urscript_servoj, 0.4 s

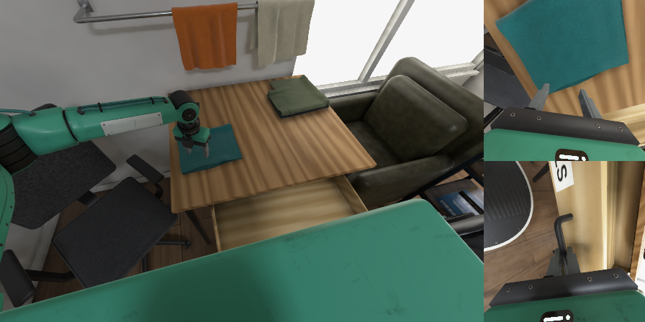R joints 6 55 -121 129 -60 -95 27, 89 -243 716, 69 0 -72, 72 -2 69, 12. L joints 84 21 -100 91 84 -78 41, 584 34 883, 0 0 -100, -51 -86 0, 60. Torso joints 654. Base. Head -14 54. Camera 124 -18 1434, 56 -14 -82, -25 -97 0
servoj([0.1075, 0.9651, -2.1074, 2.2483, -1.0397, -1.6576, 0.4666]) # right
rq_move(227) # right
servoj([1.4742, 0.3579, -1.7528, 1.5966, 1.4650, -1.3578, 0.7200]) # left
rq_move(115) # left
set_torso([0.654])
set_base([0.000, 0.000, 0.0000])
set_head([-0.2501, 0.9500])

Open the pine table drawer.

servoj([0.1035, 0.9716, -2.1062, 2.2479, -1.0439, -1.6486, 0.4728]) # right
rq_move(241) # right
servoj([1.4759, 0.3588, -1.7528, 1.6022, 1.4639, -1.3587, 0.7248]) # left
set_base([0.000, 0.000, 0.0006])
